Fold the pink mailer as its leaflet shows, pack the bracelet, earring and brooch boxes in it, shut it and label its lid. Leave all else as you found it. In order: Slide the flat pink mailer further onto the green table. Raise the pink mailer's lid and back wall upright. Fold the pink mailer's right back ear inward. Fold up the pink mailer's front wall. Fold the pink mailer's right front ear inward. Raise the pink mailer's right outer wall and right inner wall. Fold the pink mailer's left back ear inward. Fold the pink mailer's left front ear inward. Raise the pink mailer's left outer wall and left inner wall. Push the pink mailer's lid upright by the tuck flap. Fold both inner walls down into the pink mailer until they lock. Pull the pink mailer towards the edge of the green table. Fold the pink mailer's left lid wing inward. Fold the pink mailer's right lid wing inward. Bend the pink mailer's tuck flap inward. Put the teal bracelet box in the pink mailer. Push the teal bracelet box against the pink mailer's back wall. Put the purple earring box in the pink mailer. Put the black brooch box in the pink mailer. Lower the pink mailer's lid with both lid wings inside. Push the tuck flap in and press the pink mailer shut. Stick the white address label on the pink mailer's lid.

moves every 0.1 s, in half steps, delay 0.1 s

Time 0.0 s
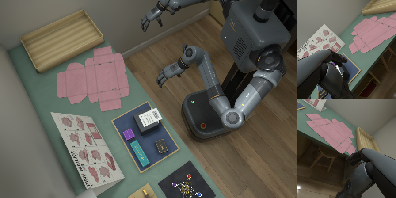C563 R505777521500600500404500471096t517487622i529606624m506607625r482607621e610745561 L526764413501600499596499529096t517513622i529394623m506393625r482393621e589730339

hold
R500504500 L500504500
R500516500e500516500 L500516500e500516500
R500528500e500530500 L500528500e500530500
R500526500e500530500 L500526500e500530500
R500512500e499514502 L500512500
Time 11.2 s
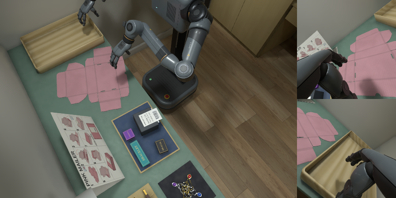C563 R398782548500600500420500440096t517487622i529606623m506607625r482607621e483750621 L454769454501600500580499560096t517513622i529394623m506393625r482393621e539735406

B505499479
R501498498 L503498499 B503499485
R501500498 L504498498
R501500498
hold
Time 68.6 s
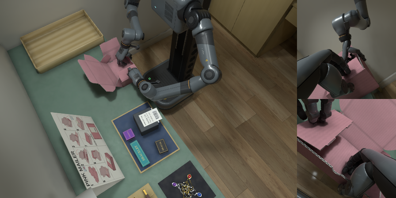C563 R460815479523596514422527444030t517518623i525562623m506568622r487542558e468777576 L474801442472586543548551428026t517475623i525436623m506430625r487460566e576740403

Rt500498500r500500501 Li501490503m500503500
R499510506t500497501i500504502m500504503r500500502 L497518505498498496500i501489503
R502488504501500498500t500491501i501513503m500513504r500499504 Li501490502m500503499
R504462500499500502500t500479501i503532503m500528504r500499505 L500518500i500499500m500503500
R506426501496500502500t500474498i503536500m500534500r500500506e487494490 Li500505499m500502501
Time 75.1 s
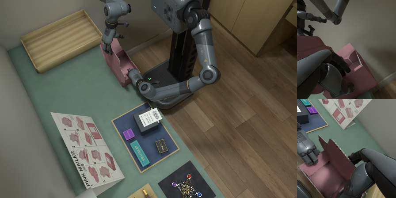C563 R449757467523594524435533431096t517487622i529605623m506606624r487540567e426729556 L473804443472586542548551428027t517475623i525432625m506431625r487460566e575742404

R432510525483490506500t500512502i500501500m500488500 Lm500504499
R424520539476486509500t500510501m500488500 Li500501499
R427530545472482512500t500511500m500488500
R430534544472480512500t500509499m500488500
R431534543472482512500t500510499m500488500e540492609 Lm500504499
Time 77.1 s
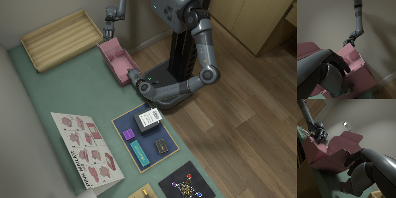C563 R434808517495570428494428431033t517525624i527581625m506568624r487540566e468734624 L473805443472586542548550428026t517475623i525432624m506433624r487460566e575742404

R536494470496480502500i499488500
R515478467506474501500t500508498i500496499m500495499 Lm500501500
R499474469513470501500t502524493i499491498m500488496r500500497
R491474472516468500500t503533487i499487496m500484493
R491474472518468501500t502519492i499491498m500492496r500500497 Lm500502500
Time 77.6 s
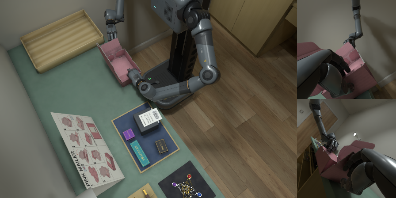C563 R439804509512573433513432428000t519547617i525565623m506557620r487540564e457730618 L473805443472586542548550428027t517475623i525432624m506432624r487460566e575742404

R497476466519468504500t498479506i500503502m500511504r500500503
R504478458518470506500
R504478454518472506500m500512504r500500503
R504480454518474506500m500506502
R508486456513480505500m500504501
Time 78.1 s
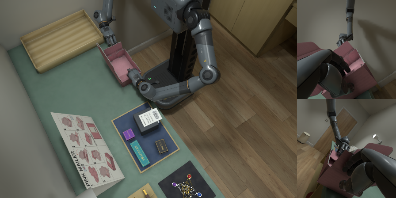C563 R440799498524584452537446424025t517527623i525568625m506568625r487540567e444726607 L473805443472586542548550428027t517475623i525432624m506432625r487460566e575742404

R513494459509488505500m500503501
R520508463
R519518467 Lt500499500m500501500
R513516482 Lt500498500
R505510491i500504501
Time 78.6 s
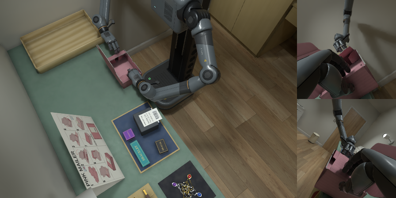C563 R444800490524587456542450425024t516526623i525565624m506568625r487540567e440729601 L474805443472587541548550428028t516476624i525432624m506432625r487460566e575741404

Ri500505501 Lt500497500
hold
Ri500505501 Lt501497500
R502504497502500501500 L500504500498500496500t501496500
R508508486507498504500i500504501 L500502500489500491500
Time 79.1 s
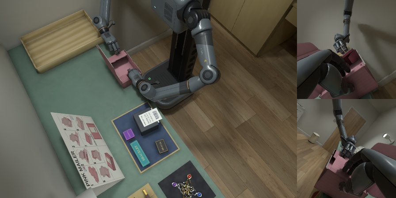C563 R444800489524587457543450424026t516526623i525568625m506569625r487540567e440729600 L474805443473587541549549428028t517476624i525432624m506432625r487460566e575741403

R510512478514496508500m500501501 L499502502479498485500t501496499
R508516482522498510500i500499500m500502501 L497502501473498482500
R504520489529500515500 L498504499474498480500
R501524498531500518500i500497499 L500508496476498481500
R498528503531500518500m500503503 L502514492475500483500
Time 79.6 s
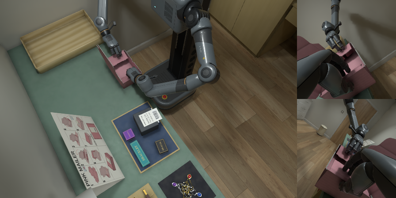C563 R445802486514596475549471418026t516526623i526569625m506568622r487540567e433722592 L474805442487597520556524420024t517472623i525432624m506431625r487460566e569731399

R493530508532500517500i500499500m500503504 L504516489475502483500t500501500
R491524511531498514500 L505514487480502483500t500502500
R488510512525496512500m500499501 L506508485482504487500
R488508512517496510500m500498500 L507508483484506488500
R490512508510498506500i500497499m500496499 L505514487i500502500m500504499
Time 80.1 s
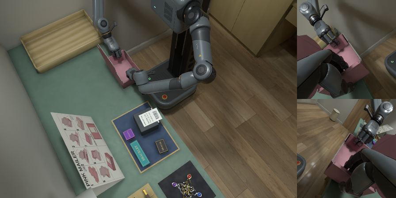C563 R443807489501600498553498415030t516526623i526571625m506572627r487540567e428712582 L476807439499600501554502416029t517474623i526429625m506429625r487460566e562724397

R494516506i500495499 L503522490i500504500
R495522504m500494498 L505526491i499506500m500507499
R494524506i499493499m500493498 L503526490
R493524508i499492499m500492498 L503526490i499508499m500509499
R493524508i499491499m500492498 L506524490i499509498m500510498
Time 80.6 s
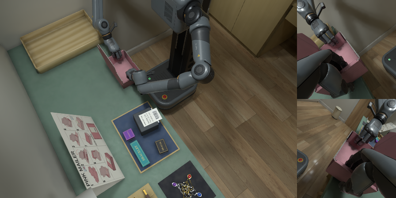C563 R444809489500600499554499416030t516526623i526572625m506572625r487540567e427713580 L475810440499600501554501416030t517474623i526428626m506428625r487460566e561725397

Rm500491498 Li499509498m500510498
Ri499490499m500491498 Li499510498r500499502
Rm500490498 L505522487i499510498m500511498
R492518509504500500500i499490498m500490498 Li499511498
Ri499489498m500489498 Lm500511497
R490514513 L506518485i499511498m500512497r500500503
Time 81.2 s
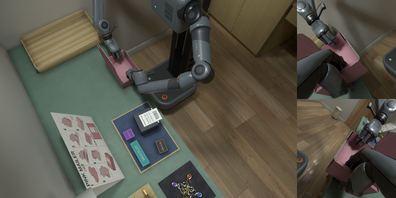C563 R444809489500600498554499416028t516526623i526570625m506571625r487540566e427713580 L475810440498600501554502416028t517474623i526429625m506430625r487460566e561726397

R489508514i499489497m500489498 L507516483i499512498
R487504513i499488497m500488498 L508512482i499512497m500512497
R487502513i499487497m500487497 L509510480i499513497r500499502
R490502513m500486496 L509506480m500514496
R491504511502500501500i499485496m500485495 L509504480i499515496
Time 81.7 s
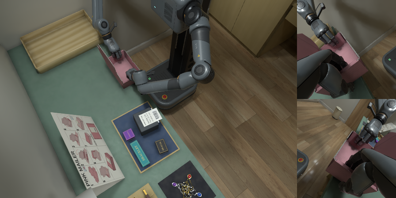C563 R443808489500600499554499416030t516526623i526572626m506572626r487540567e427712581 L476809439499600501554501416029t517474623i526428626m506428626r487460568e562725397

Ri499484496m500484495 Li499516496m500515495
Ri499483495m500483494 Li499516495m500516494
Li499517495
Ri498483495m500483494 Lm500517494r500500499
Ri499483495m500483494 Li499517495m500517494
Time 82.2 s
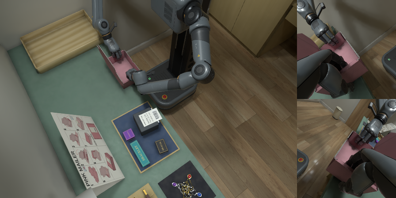C563 R443809489500600499554499416028t516526623i526571625m506571625r487540567e427712581 L476809439500600501554501416028t517474623i526429625m506429625r487459567e562725397

Ri498483495m500483494 Li498518495
Ri498482495m500482493 Lm500517494r500501500
R490504513 Li498518494m500518493
hold
Ri498482495m500482493 Li498518494
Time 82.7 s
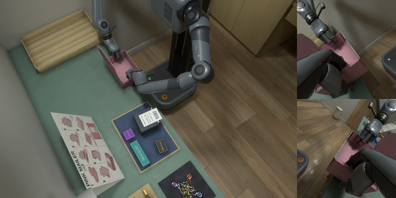C563 R443808489500600499554499416027t516526623i526570625m506570625r487540567e427712581 L476809439500600501554501416027t517474623i526431625m506431625r487460567e562725397

hold
Li498518495m500517493
Ri498482494
hold
Rm500483492 Li498519494m500517493
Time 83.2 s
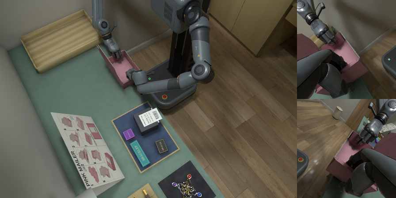C563 R443808489500600499554499416026t516526623i525568625m506568625r487540567e427712581 L476809439500600501554501416026t517474623i526431625m506431625r487460567e562725397

Rm500483492
Lm500518493
R489502514 L509504484
R489498514 L508500482
hold
